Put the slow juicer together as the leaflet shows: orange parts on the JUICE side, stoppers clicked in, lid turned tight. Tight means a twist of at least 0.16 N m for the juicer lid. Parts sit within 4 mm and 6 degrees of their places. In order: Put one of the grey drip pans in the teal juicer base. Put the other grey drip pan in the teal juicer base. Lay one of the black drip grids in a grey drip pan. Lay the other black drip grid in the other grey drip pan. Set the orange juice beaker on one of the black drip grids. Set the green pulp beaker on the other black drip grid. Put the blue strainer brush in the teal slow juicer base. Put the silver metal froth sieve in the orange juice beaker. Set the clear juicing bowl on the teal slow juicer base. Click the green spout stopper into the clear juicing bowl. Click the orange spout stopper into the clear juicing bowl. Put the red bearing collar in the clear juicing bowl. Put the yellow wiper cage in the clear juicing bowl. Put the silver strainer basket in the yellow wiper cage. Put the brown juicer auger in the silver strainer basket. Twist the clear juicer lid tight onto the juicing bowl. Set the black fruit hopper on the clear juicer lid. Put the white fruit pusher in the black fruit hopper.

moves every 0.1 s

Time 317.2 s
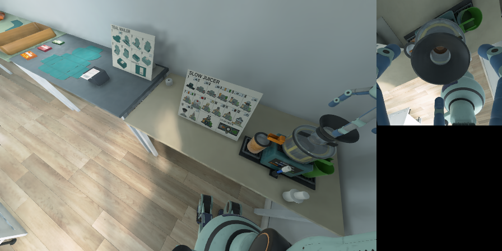C558 R619575301500600501506501400119t500432647i559534647m441534647e558505240

R503491475500507500500t500510500i490494500m510494500
R504494464499511501500t500505500i490494500m510494500
R503497455499513501500t500503500i490494500m510494500
R501500451499515500500t500504500i490494500m510494500
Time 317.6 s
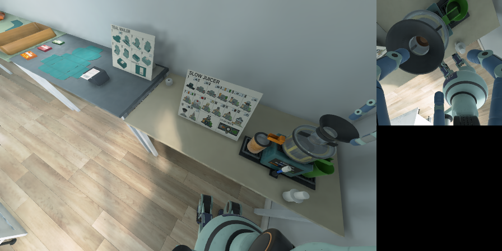C558 R620572287499600501491501400091t500443647i545526647m455526647e552503234

R498506450499515500500t500507500i490494500m510494500
R495514453499514500500t500509500i490494500m510494500
R495528465499511500500t500509500i489494500m511494500
R496541476498508500500t500511500i495497500m505498500
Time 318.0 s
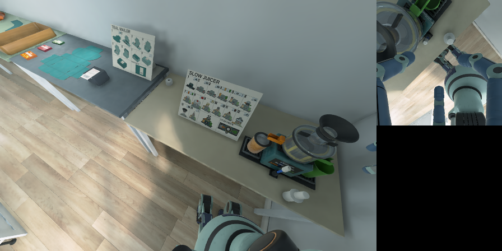C558 R619579268499600502471501404067t500453647i533519647m467519647e544502229

R497549485498505499500t500512500i496497500m504498500
R497550489499503499500t500502499
R496550489500503500500t500503499i492495498m508495498
R497550490500503500500t500505500i499500500m501499500
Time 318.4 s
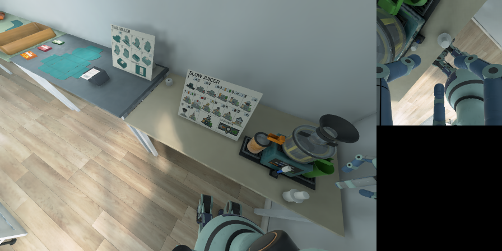C558 R617601262499600500464500407054t500460646i528516646m472516646e546502230

R497551490500503499500t500506500i495498499m504497499
R497548491500503499500i502502501m497502501
R496544492500503500500
R496540492500503500500
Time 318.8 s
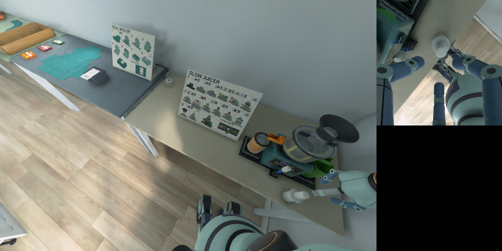C558 R616623258499600500460499408049t500466646i527516647m472516647e556503235

R498530494i502501500
R499520496500501499500
R499510498
hold
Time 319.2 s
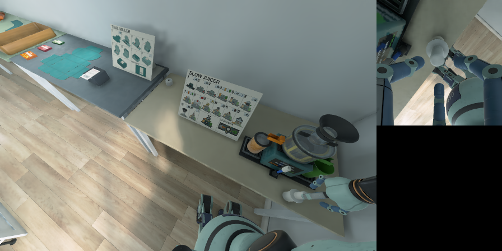C558 R615633256499600500458500409051t500466646i529517647m471517647e562505238

R499500500
hold
R500501501
R501506502
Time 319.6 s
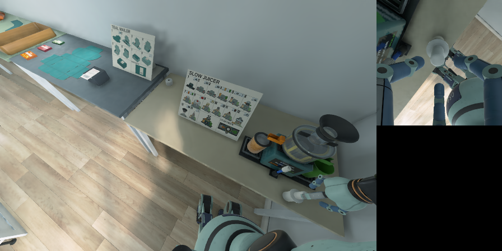C558 R615633256500600500458500409051t500466646i529517647m471517647e562505238

R501512503
R501516503500501500500
R501518502
R500517501
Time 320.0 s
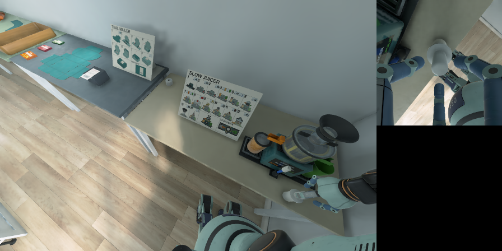C558 R616640257499600500457499410051t500466646i529517647m471517647e568507241

R500514500
R500508500
hold
hold
hold
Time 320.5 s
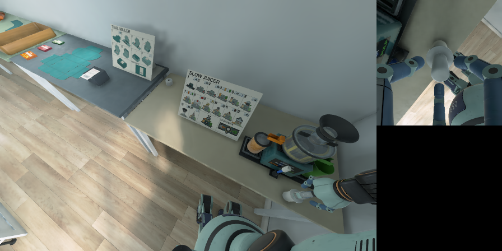C558 R616643257500600500457500410051t500466646i529517647m471517647e571508243

Rt500511500i490494500m511494500
hold
Rt500512500i489494500m511493500
Rt500512500i489493499m511493499
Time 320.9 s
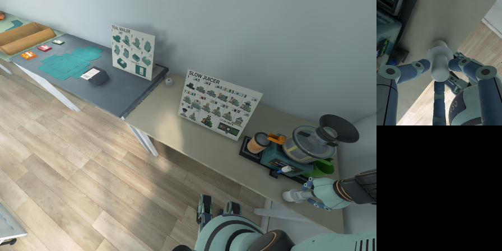C558 R616643257500600500457500410029t500477646i520512647m481511647e571508243

Rt500502500i497498499m504498499
Rt500504498i492495496m508495496
Rt500509495i486492492m514492492
Rt500512494i484491491m516491491
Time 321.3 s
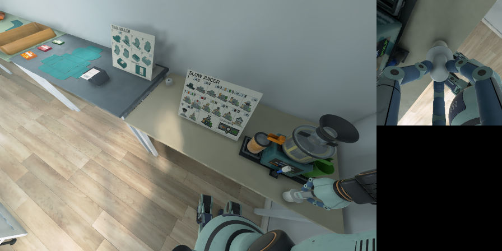C558 R616643257500600500457500410022t500481646i517509646m484509647e571508243

R500495500
R500487501i485492492
R501477502500499500500
R502465504500498500500
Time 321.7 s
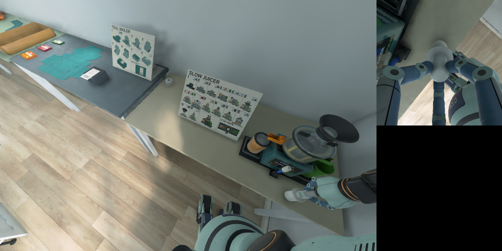C558 R616638258500600500458500409021t500481646i517509646m484508646e566506241

R502456506500498500500
R502450508500497500500
R503447509500497500500
R504447509500497500500
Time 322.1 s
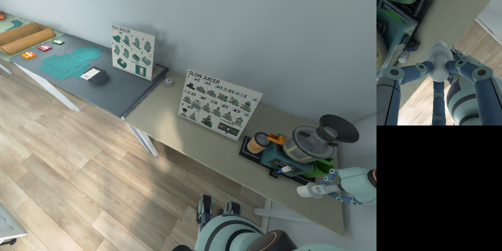C558 R617616261501600500462501408021t500481646i517509646m484508646e552503233

R503448509499497501500
R503447510500497501500
R503448511500497501500
R504448512500496501500
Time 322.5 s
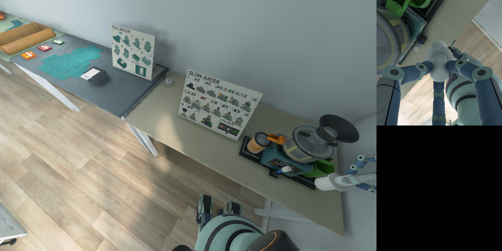C558 R618593265500600500466500406021t500481646i517509646m484508646e544502229

R504448513500495500500
R504449514500495500500
R503448515500495501500
R503449516500496501500
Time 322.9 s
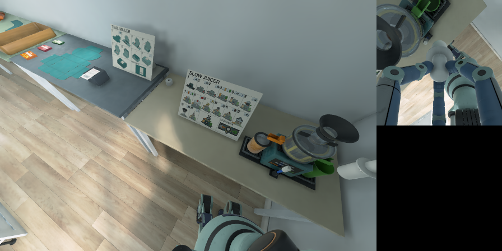C558 R619570271500600500473500404021t500481646i517509646m484508646e544502229

R504450519500495500500
R504452522500493500500
R503462530500491501500
R501475542500487501500
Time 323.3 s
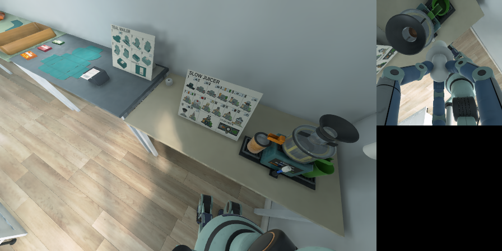C558 R620549280500600500483500401021t500481646i517509646m484508646e550503232

R500491548500485501500
R498505548500486500500
R497513537500489500500m516493491
R497516523501493501500
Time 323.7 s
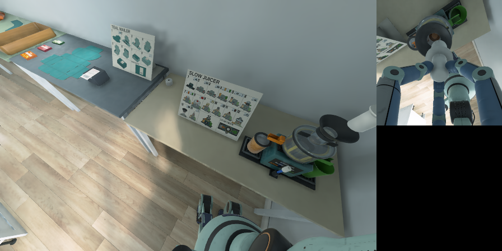C558 R619548299500600499503499400021t500481646i517509646m484509646e559505240

R499514512501496501500
R500507504
hold
hold
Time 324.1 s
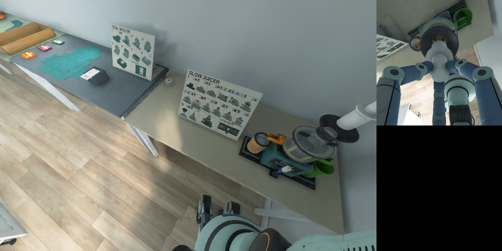C558 R619552302500600500507500400021t500481646i517509646m484509646e560506242

R500507500
R500514500501500499500
R499519499
R498521499
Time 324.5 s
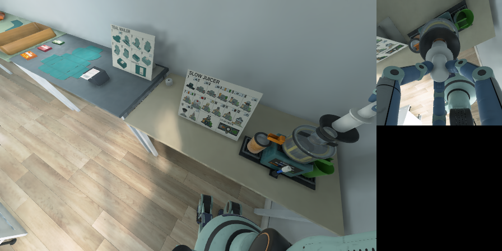C558 R619557302500600501507500400021t500481646i517509646m484509646e559505241

R499519500
R500514500
R500512500
R500512500
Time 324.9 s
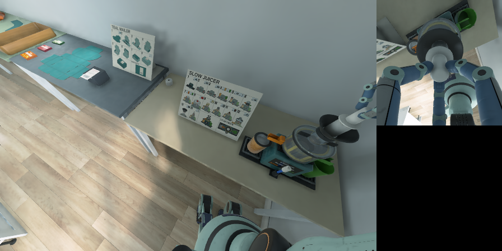C558 R618565302500600501507500400021t500481646i517509646m485509646e558505240

R500517500
R500521500
R500522500
R500520500
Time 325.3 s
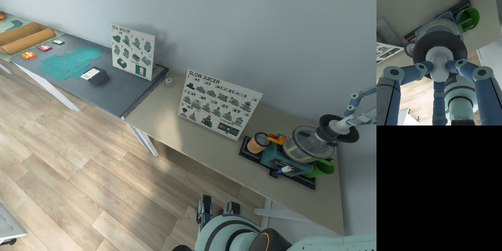C558 R619573302500600500507500400021t500481646i517509646m485509646e558505240

R500516500m515492492
R500510500
R499505500
hold
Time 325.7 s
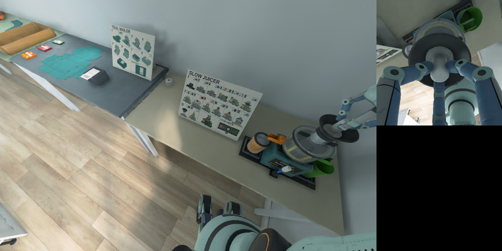C558 R619578302500600501506500400021t500482646i517509646m484509646e558505241

hold
hold
Rt500505498i492495497m508496497
Rt500499500i499500500m501500500
Rt500498500i502501500m498501500
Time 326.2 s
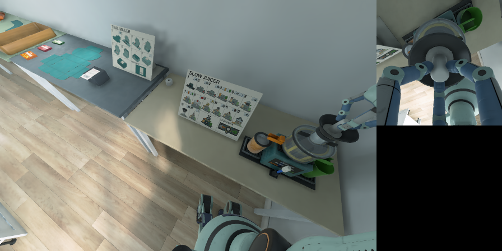C558 R618578302501600501506501400022t500481646i517510647m484509647e558505241

Rt500496500i503502500m497502500
Rt500492500i506503499m492504499
Ri507504500m492504500
Rt500495501i504502500m495503500
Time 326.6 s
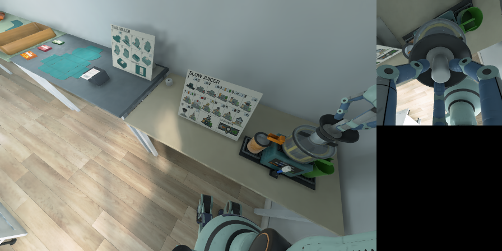C558 R618578302500600501506501400036t500474646i523513646m477513646e558505241

hold
R501497500
R501493500
R500487500
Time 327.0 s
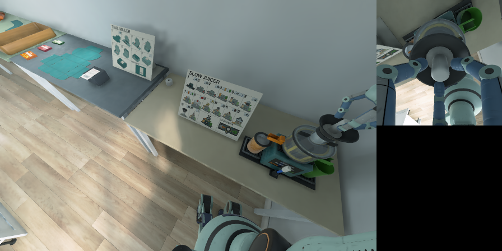C558 R619577302500600501507501400040t500472647i524514646m476514646e558505241

R500481500
R500481500
R500485500
R500491500
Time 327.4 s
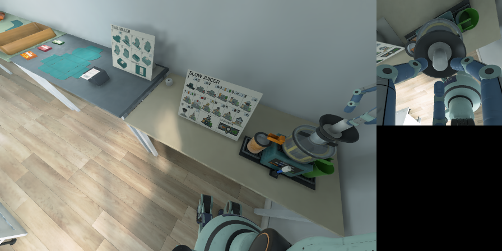C558 R619569302501600501507501400040t500472647i524514646m476514646e558505240

R500496500
hold
hold
R497495498t500488500i510506500m490506500
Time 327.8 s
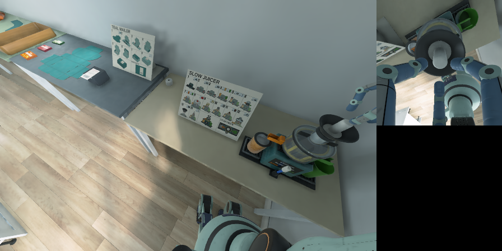C558 R619568302501600501507501400040t500472647i524514646m476514646e558505240

R493491495t500478500i519511500m481511500
R482492488
R471495481
R463495476
